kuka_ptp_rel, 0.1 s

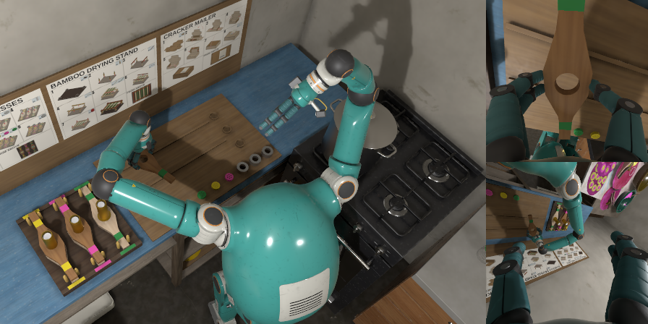R joints 168 53 -50 80 -37 92 154, 181 37 636, 0 67 -75, -64 57 51, 126, tips 0 -75 146, 12 74 147, -12 74 147. L joints 116 85 -94 101 -77 79 -19, 508 331 97, -1 0 -100, 53 -85 -1, 64, tips 0 42 145, 12 -40 147, -12 -40 147. Torso joints 402. Base. Camera -459 524 1600, 46 -31 -83, -37 -92 13

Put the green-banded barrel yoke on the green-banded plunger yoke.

L: PTP_REL {A1 0.09, A2 3.96, A3 0.60, A4 1.94, A5 0.21, A6 1.04, A7 -3.14}
L: GRIP(50.0)
